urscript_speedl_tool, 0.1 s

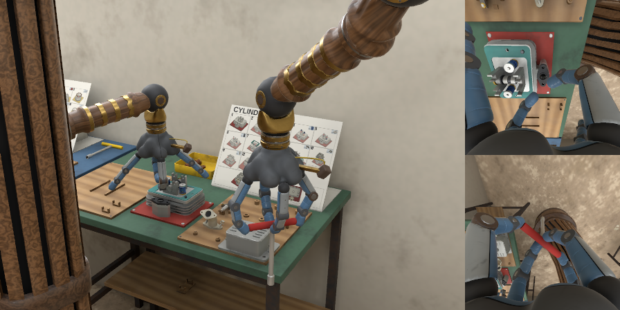R 86 569 1050, 0 100 0, -96 0 -28, 103, tips 0 -61 178, 14 0 178, 0 61 178, -13 0 178. L -226 707 1551, 1 100 1, 28 1 -96, 31, tips 0 25 163, 146 0 158, 0 -25 163, -145 0 158. Base. Camera 807, 0 36 93, 100 0 0

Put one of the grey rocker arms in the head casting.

speedl(in_tool([0.000, 0.000, 0.000, 0.00, 0.00, 0.00]), a=5) # right
rq_move(140) # right
set_thumb([0.000, 0.000, 0.000]) # right
set_index([0.000, 0.000, 0.000]) # right
set_middle([0.000, 0.000, 0.000]) # right
set_ring([0.000, 0.000, 0.000]) # right
speedl(in_tool([-0.004, -0.001, -0.063, 0.00, 0.00, 0.00]), a=5) # left
rq_move(215) # left
set_thumb([0.000, 0.000, 0.000]) # left
set_index([0.000, 0.000, 0.000]) # left
set_middle([0.000, 0.000, 0.000]) # left
set_ring([0.000, 0.000, 0.000]) # left
set_base([0.000, 0.000, 0.00])
